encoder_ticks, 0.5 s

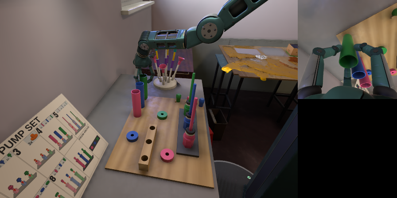R joints -8 38 45 -32 -57 -124, 626 30 132, 0 0 -100, -80 60 0, 35, tips 0 -24 152, 24 14 152, -23 13 152. Torso joints 840. Base. Camera 178 685 549, 44 -70 -56, -85 -52 -2
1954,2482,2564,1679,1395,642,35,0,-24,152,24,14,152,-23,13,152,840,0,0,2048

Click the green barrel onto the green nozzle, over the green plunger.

1941,2396,2854,1722,1232,534,20,0,9,132,-15,-8,124,16,-10,122,840,0,0,2048
